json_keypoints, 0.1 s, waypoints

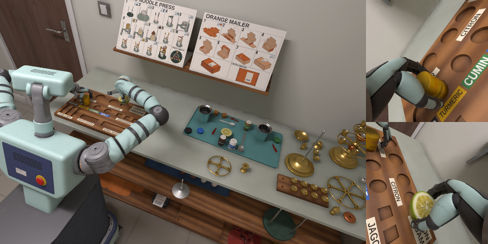R 605 -51 136, 0 0 -100, 87 50 0, 51, tips 13 7 104, 18 71 106, 4 70 106. L 581 206 54, 0 0 -100, -98 19 0, 56, tips 13 -5 105, 18 -74 106, 3 -74 105. Base. Camera -326 -670 1056, 69 18 -70, 34 -94 9
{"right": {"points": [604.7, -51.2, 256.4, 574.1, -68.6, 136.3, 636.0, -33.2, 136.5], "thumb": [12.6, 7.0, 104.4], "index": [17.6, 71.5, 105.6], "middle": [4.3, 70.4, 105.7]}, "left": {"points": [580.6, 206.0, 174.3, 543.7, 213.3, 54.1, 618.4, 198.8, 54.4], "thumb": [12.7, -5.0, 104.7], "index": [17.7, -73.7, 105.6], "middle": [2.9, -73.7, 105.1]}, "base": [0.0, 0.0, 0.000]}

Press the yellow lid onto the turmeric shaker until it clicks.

{"right": {"points": [604.0, -50.2, 256.1, 580.8, -65.0, 135.9, 630.0, -36.2, 136.4], "thumb": [13.7, 18.3, 104.5], "index": [17.8, 64.3, 105.4], "middle": [3.5, 65.9, 104.4]}, "left": {"points": [580.5, 205.1, 208.6, 543.3, 211.9, 88.5, 618.4, 198.5, 88.7], "thumb": [12.8, -5.5, 104.6], "index": [17.7, -73.9, 105.5], "middle": [3.0, -73.8, 105.0]}, "base": [-0.1, 0.6, 0.000]}
